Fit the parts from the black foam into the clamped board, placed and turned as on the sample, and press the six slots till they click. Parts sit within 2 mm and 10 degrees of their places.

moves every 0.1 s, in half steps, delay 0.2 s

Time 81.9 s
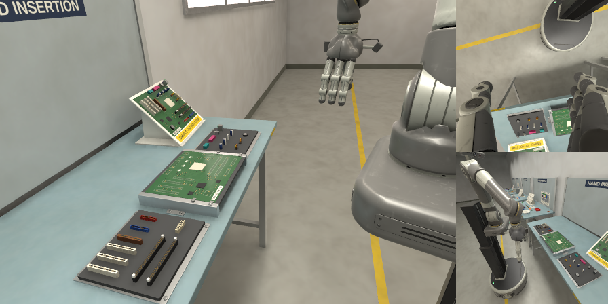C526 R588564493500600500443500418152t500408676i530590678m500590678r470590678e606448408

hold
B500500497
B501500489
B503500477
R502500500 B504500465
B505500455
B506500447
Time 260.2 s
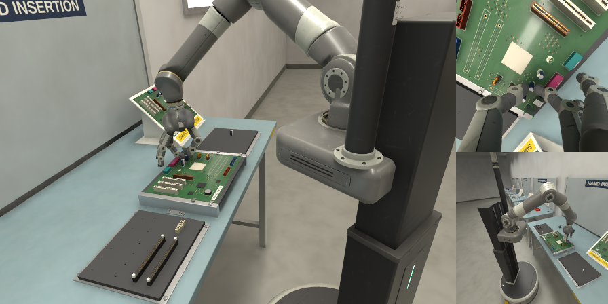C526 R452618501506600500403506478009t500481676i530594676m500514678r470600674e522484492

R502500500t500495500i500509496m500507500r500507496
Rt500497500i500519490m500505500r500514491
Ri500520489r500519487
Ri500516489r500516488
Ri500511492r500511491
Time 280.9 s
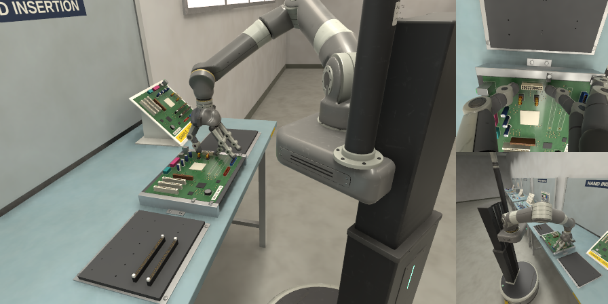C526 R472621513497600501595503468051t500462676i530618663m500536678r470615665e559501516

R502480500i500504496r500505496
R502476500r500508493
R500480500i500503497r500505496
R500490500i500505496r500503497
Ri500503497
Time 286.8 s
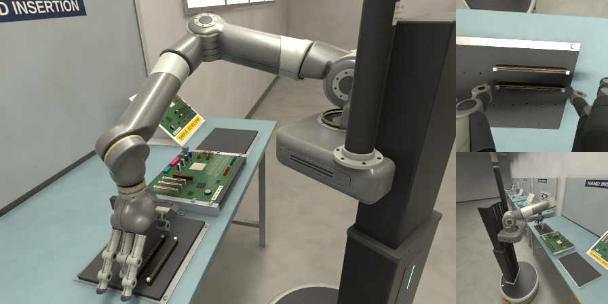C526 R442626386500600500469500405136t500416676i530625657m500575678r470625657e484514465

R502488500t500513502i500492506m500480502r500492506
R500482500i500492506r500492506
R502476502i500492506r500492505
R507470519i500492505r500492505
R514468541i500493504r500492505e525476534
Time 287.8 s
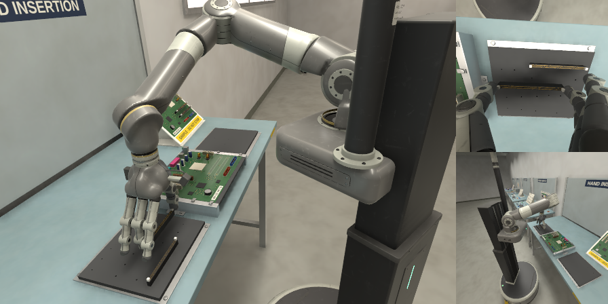C526 R449615404499600500469499405132t500419676i530604672m500574679r470600674e495505478

R540490616t500513503i500496502r500499500e584476566
R540492616e588478559
R542494614e591480553
R540496614i500498501r500498501e590482547
R540496616e589482537
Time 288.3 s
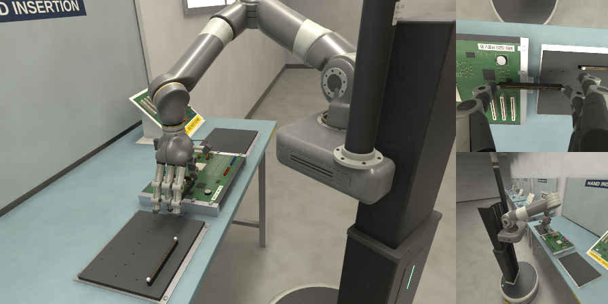C526 R459613433499600499469499405132t500419676i530597675m500574679r470597676e518498498

R540498614e590486533
R540500614e587490526
R540504616e584492522
R540506614e576496516
R536510601e565502514
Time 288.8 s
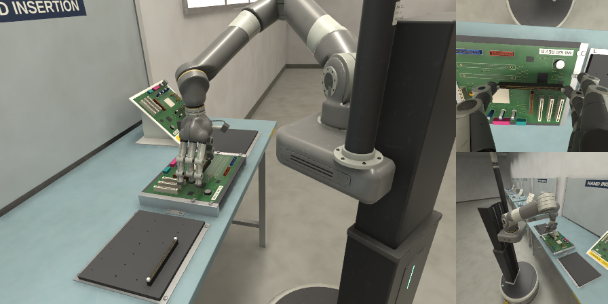C526 R471612468500600499469499405132t500419676i530596676m500574679r470595677e545494509

R529514582
R518516554
R510516526
R505510509
hold
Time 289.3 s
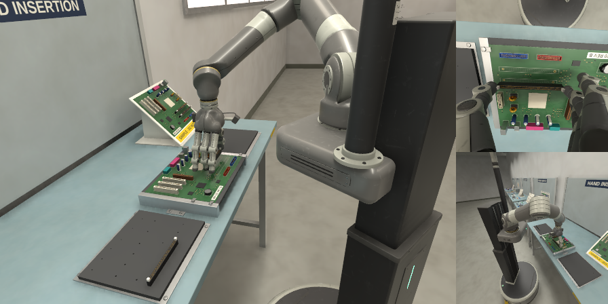C526 R479615491500600499469499405132t500419676i530596676m500574679r470595677e561495513

hold
hold
hold
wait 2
R498504500
R498508502
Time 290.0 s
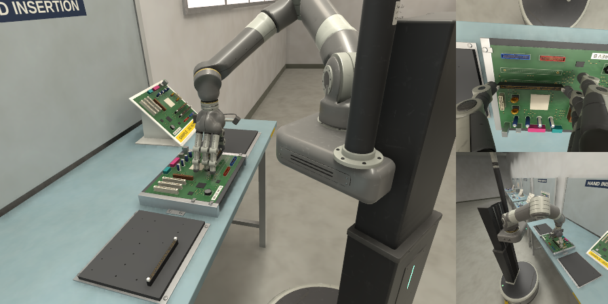C526 R480616491500600500469500405132t500419676i530596676m500574679r470595677e561495513

R498510502
R498508500
R500506498
R500506500
R500506500498500502500
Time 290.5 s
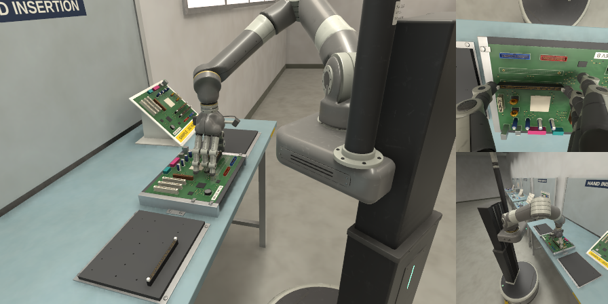C526 R479618491500600500469500405132t500419676i530596676m500574679r470595677e560496514

hold
hold
R500500500
hold
hold
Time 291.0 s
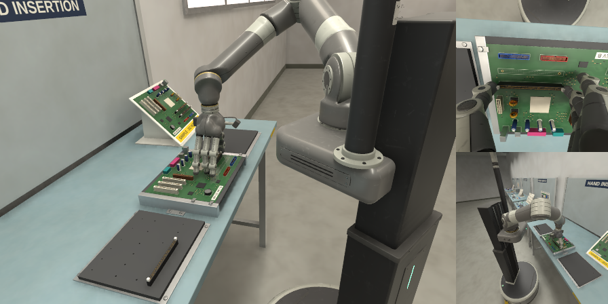C526 R479619491499600499469499405132t500419676i530596676m500574679r470595677e560497514

R500504500t500516503i500500499m500475502r500501499
R500508500t500526504i500501499m500461501r500502499
R500512500t500529504i500501499m500457500r500501499
R500514500i500501500m500456500
R500514500i500499500r500499500
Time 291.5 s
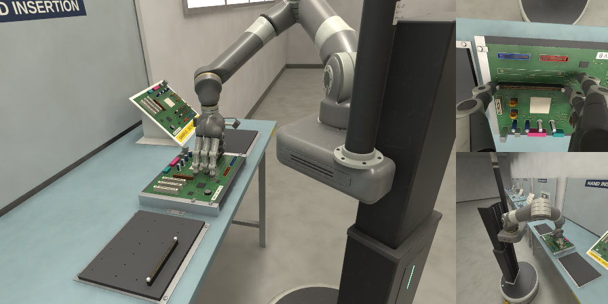C526 R479620491499600499469499405132t500419676i530595676m500574679r470595676e560497515

R500514500
R500510500
R500506500
R500502500
R500498500
hold
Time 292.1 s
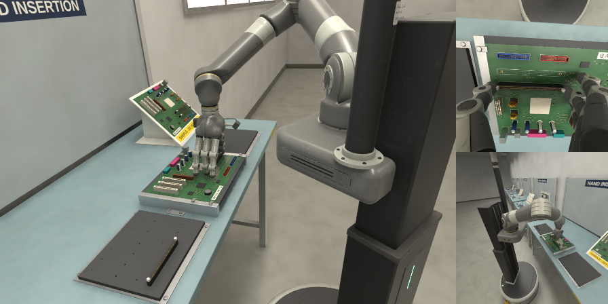C526 R479620491499600499469499405131t500419676i530595676m500573679r470595676e559497515

R500500500
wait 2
Rt500515503m500478502
Rt500500499m500500501
Rt500498500m500501500
Rt500497500m500502500
Rt500496501m500503500
Rt500497501i500502499m500504500r500502499
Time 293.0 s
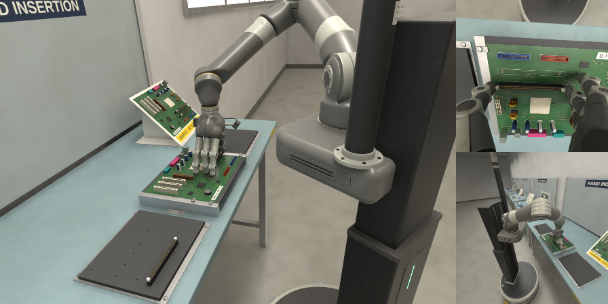C526 R479620491499600499469498405136t500417675i530595676m500576679r470595676e560497514

Ri500507497m500506500r500507497
Rt500501500i500518490r500516492
R500494500t500501500i500520488m500503500r500517490e504502501
R500484498i500518488r500520488e506496499
R501474494i500512491r500516489e509488495
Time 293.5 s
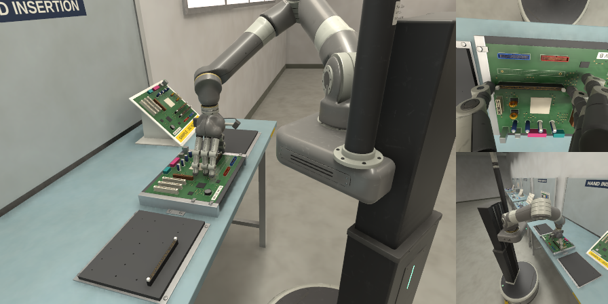C526 R479620492499600499468499405145t500414676i530606670m500583679r470602673e560497514

R498466489i500507495m500501500r500511491
R493468470i500505496r500506495
R483472441i500504497r500504496
R478480411r500503497
R473486394r500504497e438492484
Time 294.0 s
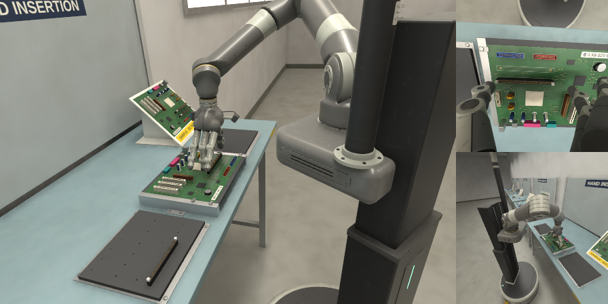C526 R478612486499600499468499405147t500414676i530622659m500584678r470621661e561493513

R470490388r500505496e428502484
R468492385500500500500r500504496e420506481
R470496384e415506474
R470498384500500500500e412508468
R472500386r500504497e411512461
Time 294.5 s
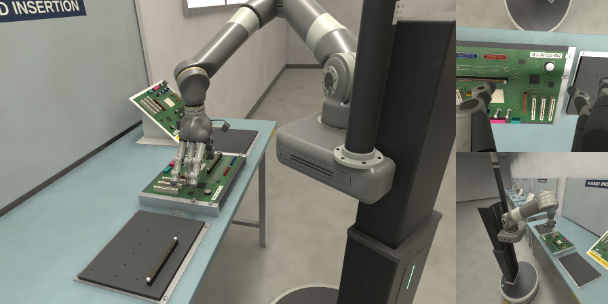C526 R470609456500600500468500405147t500414676i530624657m500584678r470624658e543491508

R472502386e412516457
R470504384r500503497e409520451
R470508384e410522443
R470510386e415522438
R472512386e418526432
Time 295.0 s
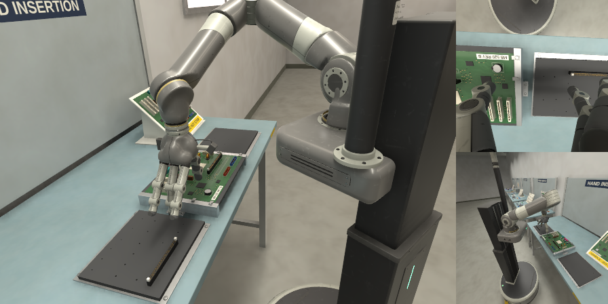C526 R462610424500600500468500405147t500414676i530624657m500584678r470625657e517495496

R472514388500498500500e421528424
R471520390e426534421
R474524401
R480528422
R488530451
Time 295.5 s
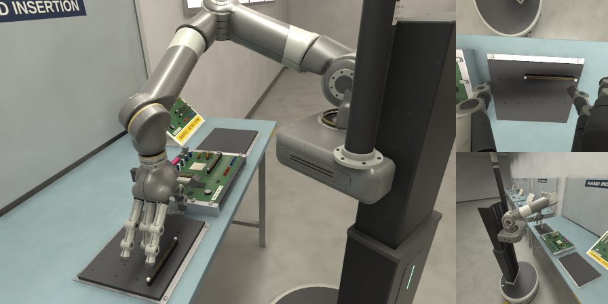C526 R454614392501600501469501405147t500414676i530624657m500584678r470625657e494502475

R495530479
R499522496
hold
hold
hold
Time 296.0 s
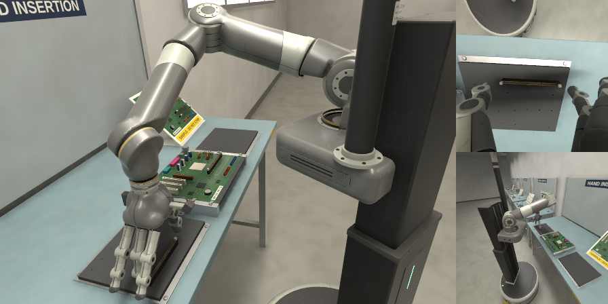C526 R451621383500600500469501405147t500414676i530624657m500584678r470625657e486508464

hold
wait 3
R502508502
R502516502
R502520500
R500518500e495518503
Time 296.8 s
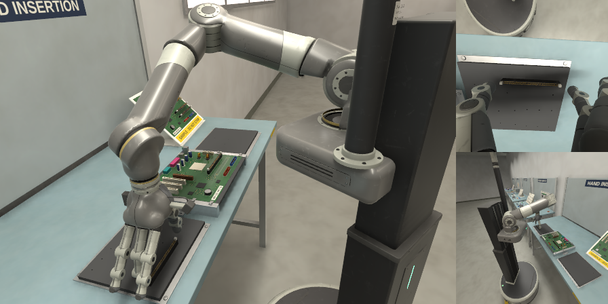C526 R452622383500600500469500405147t500414676i530624657m500584678r470625657e486509465

R500514500
R500508500
R500504500
hold
hold
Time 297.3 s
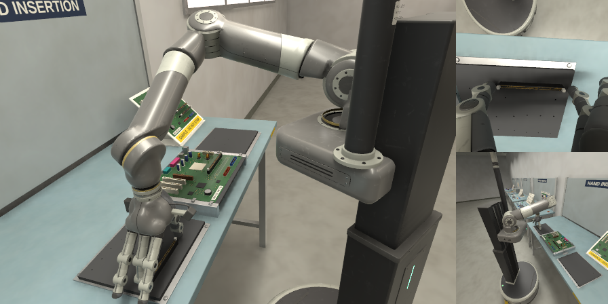C526 R452626383500600500469500405147t500414676i530624657m500584678r470625657e485512465

hold
Rt500504500m500496500
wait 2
Rt500503499m500497499
Rt500498499m500496499
Rm500496500
Rt500497500m500495500
Rt500506501i500499501m500493501r500498502
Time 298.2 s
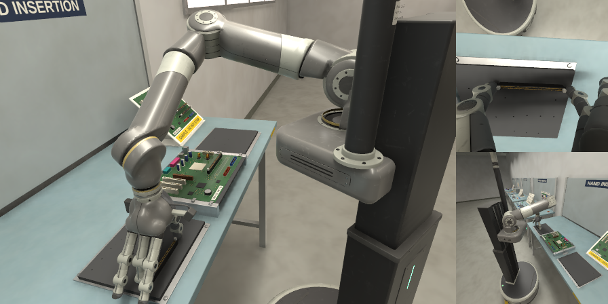C526 R452626383500600500469500405137t500418676i530624657m500578678r470625657e485512465

Rt500511502i500493506m500486502r500493506
Rt500516503m500480503r500493506
R500496500t500513503i500492506m500479503r500492506
R500490500t500514502i500492506m500478502r500492506
R502484500i500492506m500478502r500492506
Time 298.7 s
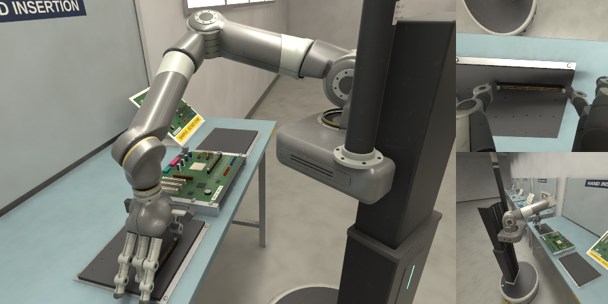C526 R452626383500600500469500405133t500419676i530620661m500575678r470620661e485512465

R502480500i500492505m500479502r500492505
R504474511i500492505r500492505
R509470530i500492505r500492505
R517470557i500492505r500492505
R529472586i500492505r500492505e553470571
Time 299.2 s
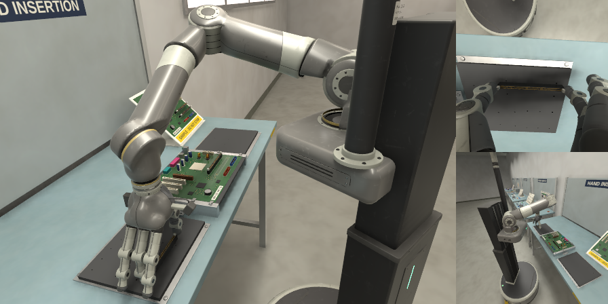C526 R452623383500600500469500405132t500419676i530609669m500575678r470609669e486509466

R536478605e567472584
R539482612e576470581
R538486614e583470576
R538490616e588472571
R538492616e591474563
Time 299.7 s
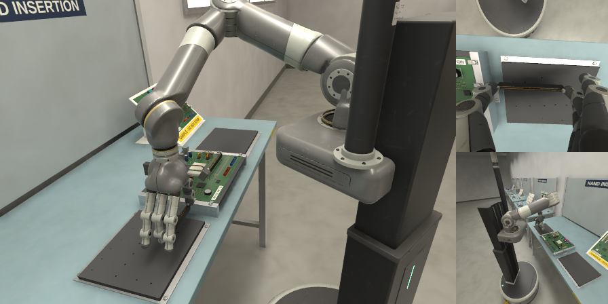C526 R460615408499600500469500405132t500419675i530598675m500575678r470599675e502500485

R538494616e592476555
R536496615e594480548
R538496616e597482540
R538498616e596484534
R538500616e593486527
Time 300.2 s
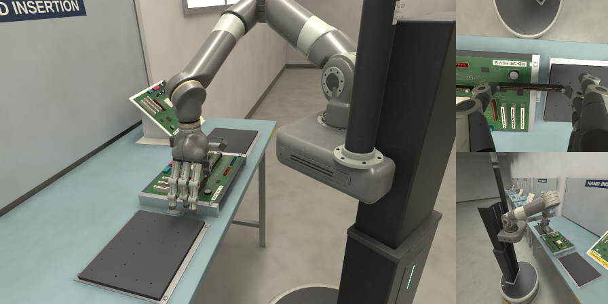C526 R470613440500600500469499405132t500419675i530598676m500575678r470598675e529493503

R538502616e588488520
R538504616e583492515
R535508607e573498512
R531512594e558502507
R521514570e538504506
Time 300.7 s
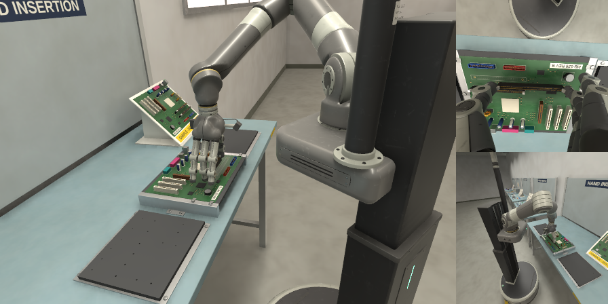C526 R481613473500600500469500405132t500419675i530598676m500575678r470598675e555490510

R512516540e515506507
R505514517e501506504
hold
R500502500502500500500
R500500498
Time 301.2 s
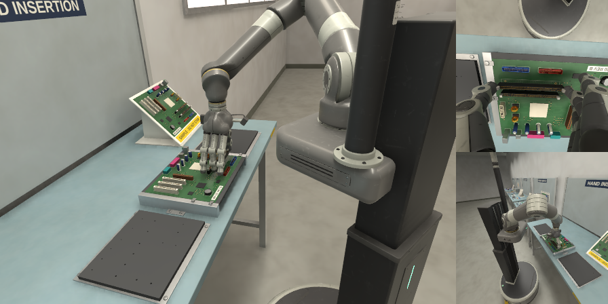C526 R486617489500600500469500405132t500419675i530598676m500575678r470598675e565492513

hold
hold
hold
hold
R500504502498500500500
R498508502496500497500
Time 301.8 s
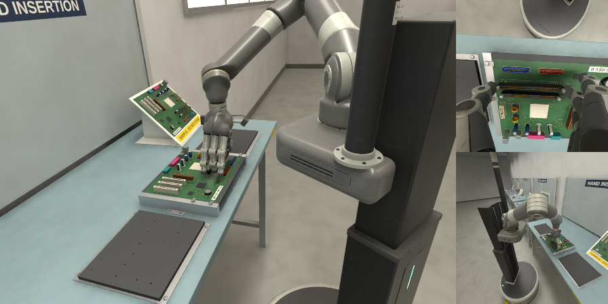C526 R486617489500600500469500405132t500419675i530598676m500575678r470598675e564492512

R498508502
R500506500
R500506498
R500506500
R500504500
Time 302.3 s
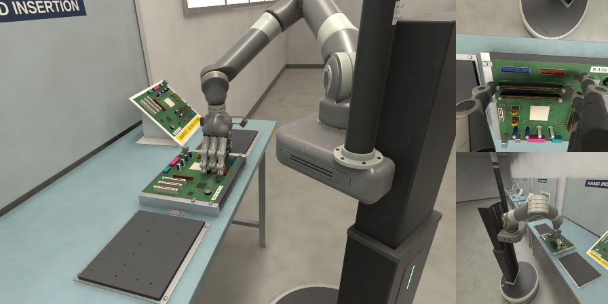C526 R486619489501600499469499405132t500419675i530598676m500575678r470598675e563493513

R500504500
hold
hold
hold
R502504500t500522504i500502499m500467502r500501499
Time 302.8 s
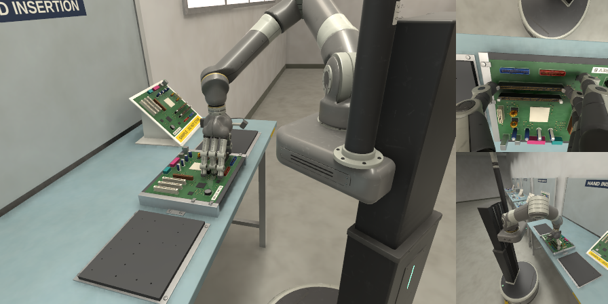C526 R486620489501600499469499405132t500419675i530598676m500575678r470598675e563494513

R500508500t500530504m500456500
R500510500i500501499m500455500r500500499
R500514500r500498501
R500514500r500496501
R500514500i500498501
